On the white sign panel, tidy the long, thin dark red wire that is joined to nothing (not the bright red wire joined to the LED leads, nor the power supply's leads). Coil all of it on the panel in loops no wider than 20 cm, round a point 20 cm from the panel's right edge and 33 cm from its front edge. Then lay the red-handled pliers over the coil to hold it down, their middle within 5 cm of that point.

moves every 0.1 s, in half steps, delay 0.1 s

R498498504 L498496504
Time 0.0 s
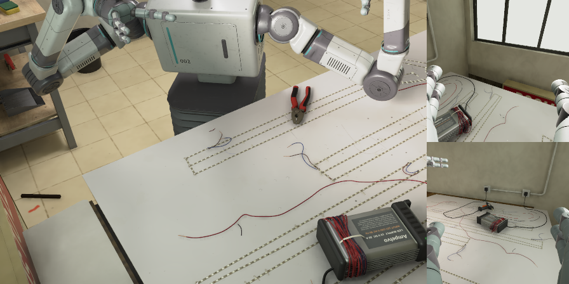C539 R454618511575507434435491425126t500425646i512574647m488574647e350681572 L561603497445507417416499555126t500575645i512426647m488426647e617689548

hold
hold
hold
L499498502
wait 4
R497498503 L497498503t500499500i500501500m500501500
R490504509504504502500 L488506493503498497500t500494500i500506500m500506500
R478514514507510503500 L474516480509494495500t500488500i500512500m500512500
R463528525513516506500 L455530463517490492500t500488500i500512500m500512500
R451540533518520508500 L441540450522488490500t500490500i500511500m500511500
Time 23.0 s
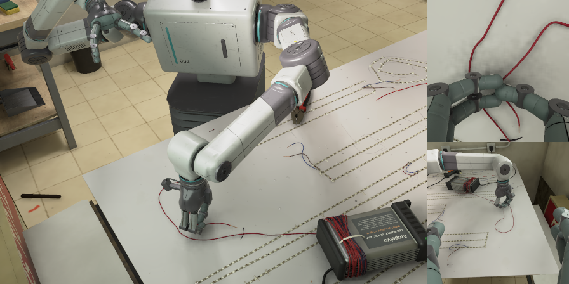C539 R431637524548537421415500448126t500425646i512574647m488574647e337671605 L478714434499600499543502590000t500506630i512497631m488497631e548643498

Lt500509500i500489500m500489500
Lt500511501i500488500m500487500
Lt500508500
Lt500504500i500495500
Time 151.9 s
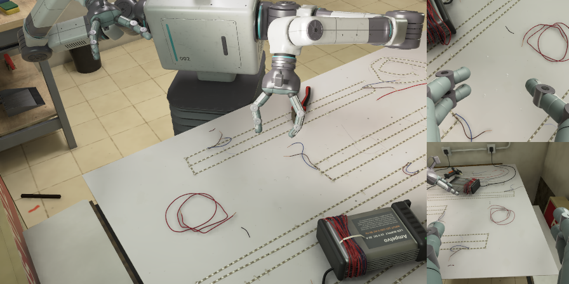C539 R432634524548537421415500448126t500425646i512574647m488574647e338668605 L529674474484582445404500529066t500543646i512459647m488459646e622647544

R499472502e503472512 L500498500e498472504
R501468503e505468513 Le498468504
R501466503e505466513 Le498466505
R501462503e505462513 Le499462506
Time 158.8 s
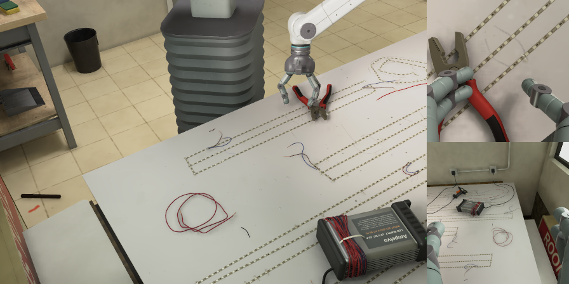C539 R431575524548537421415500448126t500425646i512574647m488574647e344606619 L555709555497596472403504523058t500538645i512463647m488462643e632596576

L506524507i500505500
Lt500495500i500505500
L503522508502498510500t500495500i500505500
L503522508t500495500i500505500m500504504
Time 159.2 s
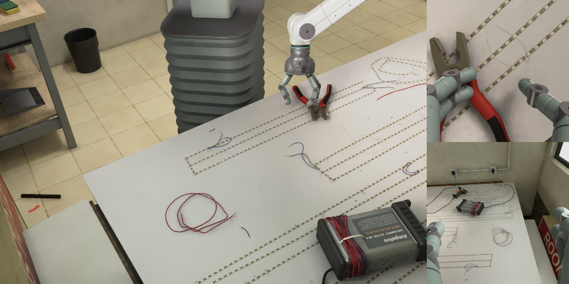C539 R431575524548538421415500448126t500425646i512574647m488574647e344607619 L556709555498596472403504524051t500533645i512468647m488463642e632596576

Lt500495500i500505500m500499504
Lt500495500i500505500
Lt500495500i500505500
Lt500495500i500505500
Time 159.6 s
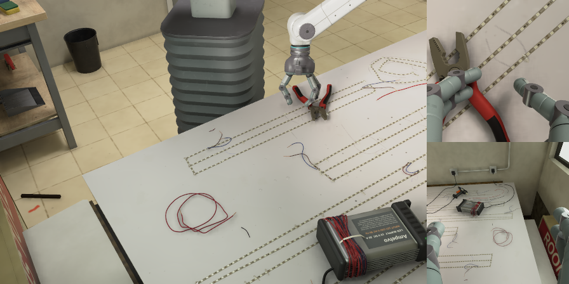C539 R431575524548537421415500448126t500425646i512574647m488574647e344607619 L555709555497596472403504524042t500527645i512473647m488462642e632596576

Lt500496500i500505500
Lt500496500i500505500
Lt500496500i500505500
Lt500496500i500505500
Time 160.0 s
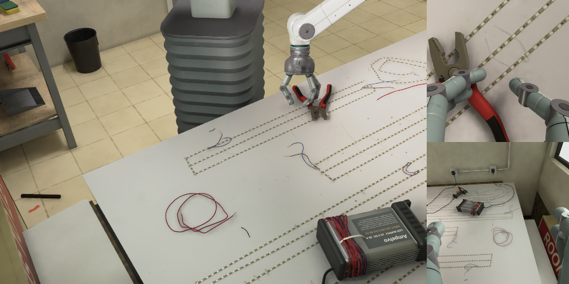C539 R431575524548537421415500448126t500425646i512574647m488574647e344607619 L555709555497596472403504524033t500521645i512480647m488462642e632596576

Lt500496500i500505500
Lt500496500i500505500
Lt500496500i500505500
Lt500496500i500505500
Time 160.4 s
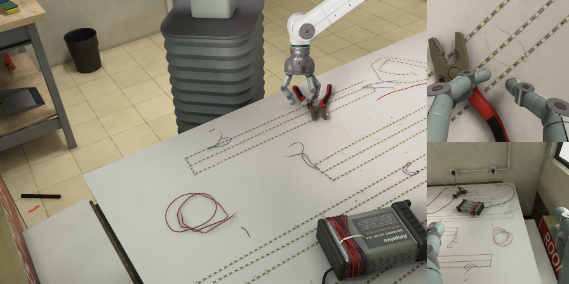C539 R431575524548537421415500448126t500425646i512574647m488574647e344607619 L555709555497596472403504524026t500516645i512485647m488462642e632596576

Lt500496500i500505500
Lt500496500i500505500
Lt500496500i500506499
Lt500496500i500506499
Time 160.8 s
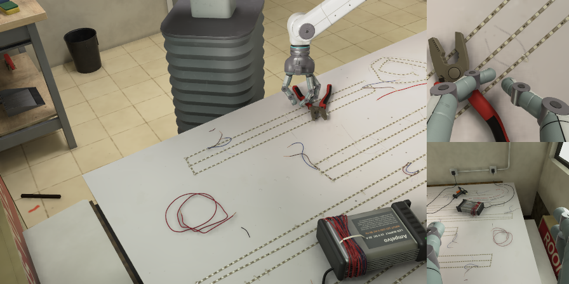C539 R431575524548537421415500448126t500425646i512574647m488574647e344607619 L555709555497596472403504524018t500512645i512491647m488462642e632596576

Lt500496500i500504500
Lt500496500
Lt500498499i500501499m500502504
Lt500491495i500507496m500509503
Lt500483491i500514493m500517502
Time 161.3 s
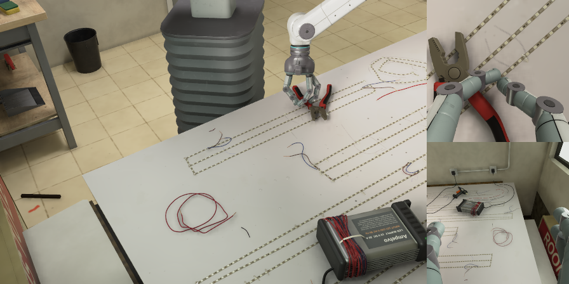C539 R431575524548537421415500448126t500425646i512574647m488574647e344607619 L555709555497596472403504524011t500507645i512495646m488462642e632596576

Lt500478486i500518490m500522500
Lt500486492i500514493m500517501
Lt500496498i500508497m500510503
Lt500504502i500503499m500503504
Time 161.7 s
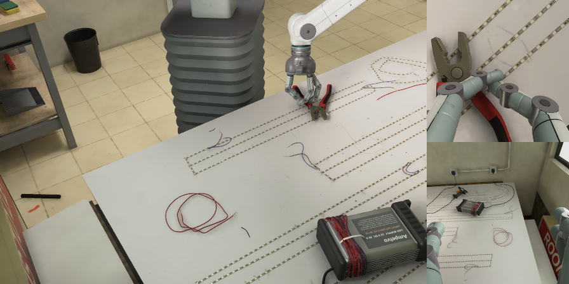C539 R432575524548538421415500448126t500425646i512574647m488574647e344607619 L556710555497596472403504524000t500497640i512498645m488467641e632596577

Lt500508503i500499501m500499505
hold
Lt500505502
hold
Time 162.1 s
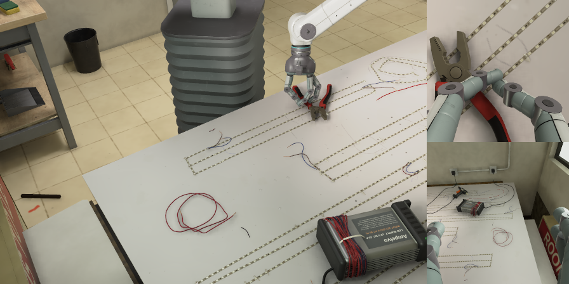C539 R431575524548537421415500448126t500425646i512574647m488574647e344607619 L556710555497596472403504524004t500503642i512498646m488465642e632596576

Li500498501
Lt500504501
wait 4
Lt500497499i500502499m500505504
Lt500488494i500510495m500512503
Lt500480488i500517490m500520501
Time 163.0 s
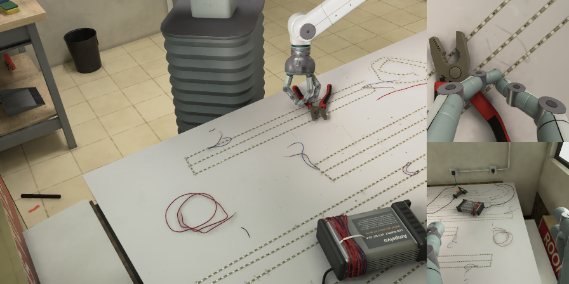C539 R431575524548537421415500448126t500425646i512574647m488574647e344607619 L556710555497596472403504524005t500504642i512497646m488465642e632596576

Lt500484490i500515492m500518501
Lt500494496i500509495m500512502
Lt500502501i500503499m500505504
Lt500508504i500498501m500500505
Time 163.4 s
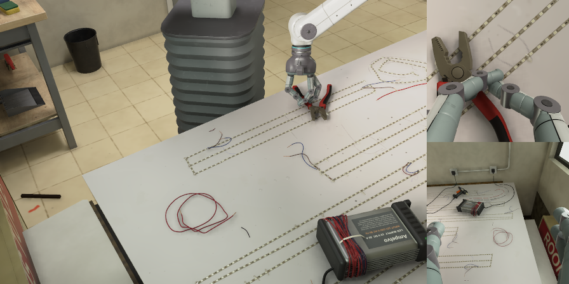C539 R432575524548538421415500448126t500425646i512574647m488574647e344607619 L556710555497596472403504524000t500498639i512498645m488468641e632596577

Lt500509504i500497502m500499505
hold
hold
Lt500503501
